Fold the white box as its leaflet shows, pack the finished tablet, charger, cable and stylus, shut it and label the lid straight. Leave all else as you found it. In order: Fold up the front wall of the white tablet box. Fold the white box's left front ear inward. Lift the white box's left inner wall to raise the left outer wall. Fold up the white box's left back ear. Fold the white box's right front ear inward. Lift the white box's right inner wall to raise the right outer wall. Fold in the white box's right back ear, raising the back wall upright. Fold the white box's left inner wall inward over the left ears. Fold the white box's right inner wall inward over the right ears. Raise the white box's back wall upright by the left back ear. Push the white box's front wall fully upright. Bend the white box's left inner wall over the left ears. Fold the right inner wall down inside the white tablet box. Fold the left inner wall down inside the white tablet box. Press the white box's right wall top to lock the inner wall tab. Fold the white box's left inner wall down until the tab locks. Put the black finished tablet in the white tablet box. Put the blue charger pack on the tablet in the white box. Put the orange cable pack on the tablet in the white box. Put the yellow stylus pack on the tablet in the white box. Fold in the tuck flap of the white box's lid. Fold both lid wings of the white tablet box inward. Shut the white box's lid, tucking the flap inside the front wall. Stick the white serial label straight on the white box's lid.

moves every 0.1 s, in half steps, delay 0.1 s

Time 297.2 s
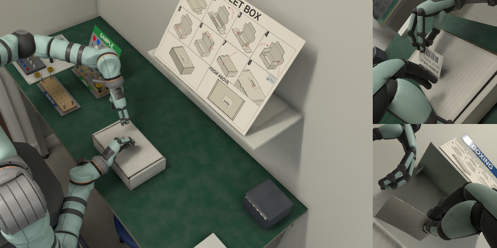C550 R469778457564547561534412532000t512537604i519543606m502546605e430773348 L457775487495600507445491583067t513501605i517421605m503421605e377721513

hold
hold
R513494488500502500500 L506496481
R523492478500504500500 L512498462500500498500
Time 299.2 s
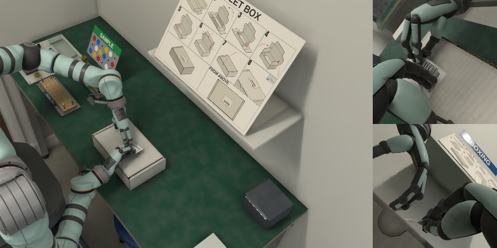C550 R471784452565547560534412532000t513537604i519543606m505546605e430773345 L460785472497600506445493583067t513501605i517421605m503421605e382729507

Li501500500
Rt504522490
L498512500
R498498498500504500500 L498508500505504503500
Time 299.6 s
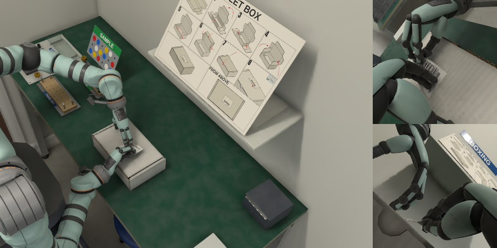C550 R471784452565547560534412532000t513537604i519543606m505546605e430773345 L461785472497600505445494583067t513501605i518421605m504421605e382729507

R496498497500508500500 L500506502505508503500i500499501
R494496499500510500500 L500506502505510505500
R494496499500510500500 L500506500504508503500m500499502
L498506500504504503500
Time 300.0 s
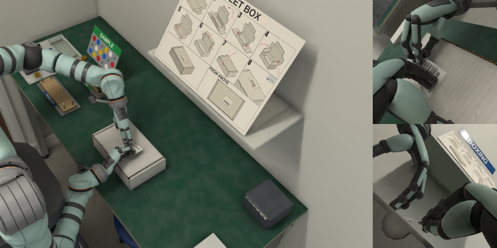C550 R470784452568547556536412530000t513537604i519543606m505546605e427773347 L461785473497600506450493586067t513501605i518421606m504421605e383728507

Rt505522489m499491495 L498506500m500499501
R498498498
Li500500499
L498508500504502503500
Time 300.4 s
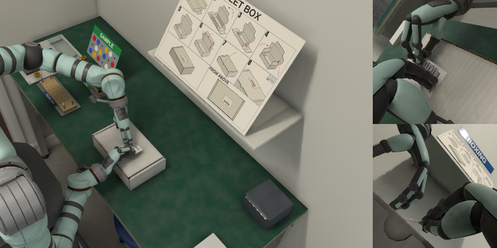C550 R470784452569547555536412529000t513537604i519543606m503546605e426773347 L461785473497600506451493587067t513501605i518421606m504421605e384728506

R498496498500502500500 L498508500504504503500
R496496499500506500500 L500506500504504503500
R496498499 L503506496504504503500
R498500498 L504508493m499498501
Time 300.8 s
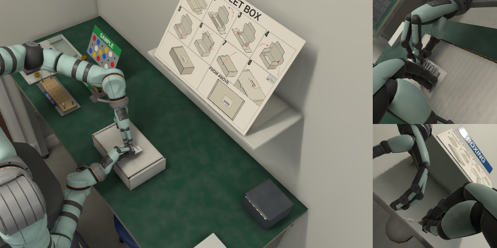C550 R470784452570547553537412529000t513537604i519543606m503546605e425773348 L461785472497600507453493588066t513501605i518421605m504422605e384728506

L506508489
R500500500 L507506487m499495501
R500500500 Lm499493501
R500500500 Lm499492501
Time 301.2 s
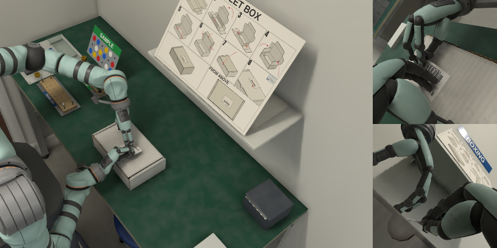C550 R470784452571547553537412528000t512537604i519543606m503546605e425773348 L463785471497600507454492588064t513501605i518422605m504425605e386728505

L500508498i500498500m499491501
Lm499490501
Rt504517493i498486494m501493497 Lm499489501
R502494502t502506498i499495498m500498499 Li500497500m499488500
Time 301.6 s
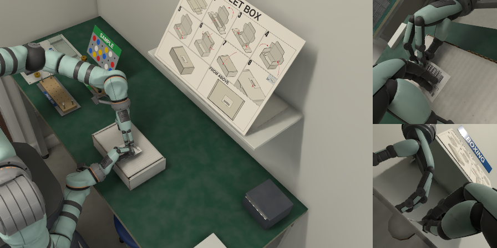C550 R470784452571547553537412528000t512537604i519543606m503546605e425773348 L463785471497600507454492588064t513501605i518422605m503425605e386728505

R504490503t500499500i501500500m500501500 L501506496m499487500
R505492503t501499500i501501500 Li500497500m499487500
R504492503t500501500i501500500 L503506495
R502494502t501500500i501500500 L503506495
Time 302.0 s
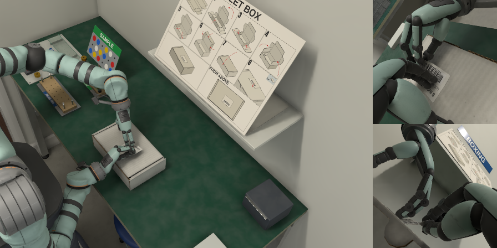C550 R470783452571547553537412529000t512535605i518544606m503547606e425773349 L463785470497600507454493588068t513501605i518420605m503419605e387728505

Rt501497500i501504500m500503500 L503506495m500492501
R502498500t502490499i500511500m500509499 L503506495502498502500
Rt503489499i499509500m500509499 L501508494i499500500
R501500496t503488500i499505500m500504500
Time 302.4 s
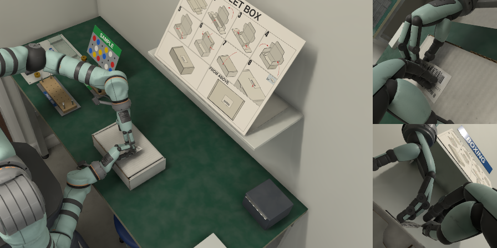C550 R470783453571547553537412528004t511533604i519548606m503551605e425773349 L464785470497600507453493588067t513501605i518420606m503421605e387728504

R501498494t502492500m500499501
R502498492m501497500 L499508496504500503500
R502498490 Li501501500
R502498488 Lm500492500
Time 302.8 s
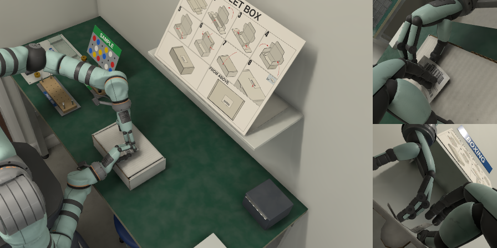C550 R471783452571547553537412529017t514523604i518553606m503554605e425773348 L464785469497600506453493588068t513501605i517420606m503420605e387728504

R502498488t499499500
R502498488t499499501
R503498486t497500501
R503498484 Lm499494500
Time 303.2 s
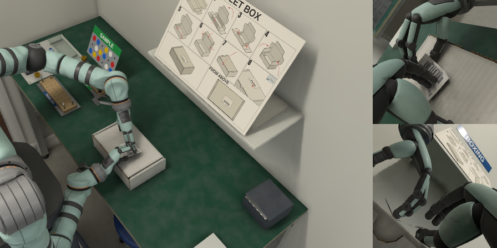C550 R471783450570547553537412528017t516523604i518553606m504553605e425773347 L464785470497600506453493588068t513501605i518420605m504419605e387728504

R504496482t495501500 Li500501500
R502494480t495501500 L498506498
R504496480t499502500 Lm499497501
R505494476t501502500 Li500501500m500498501
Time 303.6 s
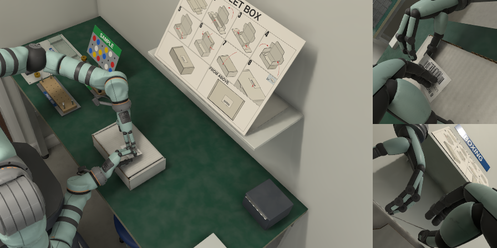C550 R471782447570547553537412528016t511524604i518553606m504553605e425773344 L464785469497600507453493588069t513501605i518421605m503417605e387728504

R506492473
R504494480 Li500501500m500499502
Lm500500502
Lm500501502
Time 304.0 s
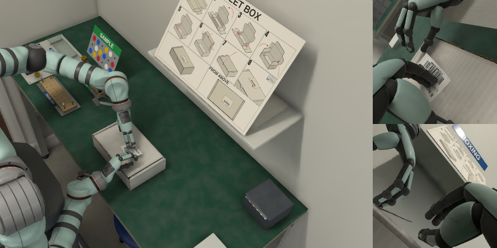C550 R473782442570547553537412529015t513525604i518553606m504553605e425772339 L464785469497600507453493588068t513501605i518421605m503418605e387728504

Lm500501501
Lm500502501
Li500499500
R492498500 Lm500503501
